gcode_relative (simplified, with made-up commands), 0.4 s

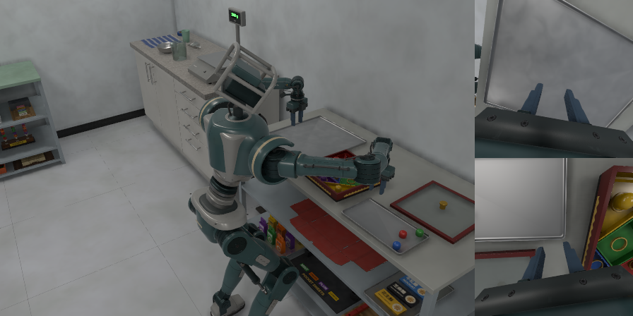R 493 -310 71, 1 -1 -100, -24 97 -1, 36. L 519 280 132, 1 0 -100, 98 20 1, 43. Base. Camera -672 -1299 1118, 40 76 -52, 87 -49 -5

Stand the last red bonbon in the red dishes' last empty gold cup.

T1 G91 G1 X-29.4 Y-93.4 Z-0.5 A-0.3 B0.1 C0.0 S36.2
